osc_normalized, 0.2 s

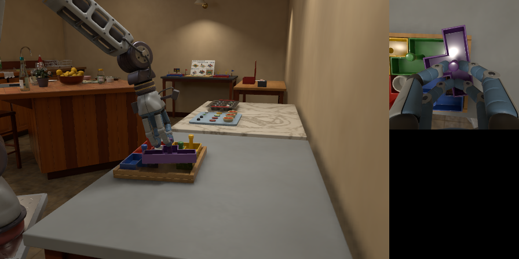R 758 92 106, 28 -11 -95, -36 -93 0, 12, tips 19 -14 146, 18 14 146, -18 5 143, -18 -5 143. Camera 611 -798 360, 25 94 -23, 97 -26 0

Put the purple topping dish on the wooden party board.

[-0.025, 0.047, 0.001, 0.001, 0.000, -0.167, 1.00, 0.000, 0.000, 0.000, 0.000, 0.000, 0.000, 0.000, 0.000, 0.000, 0.000, 0.000, 0.000]
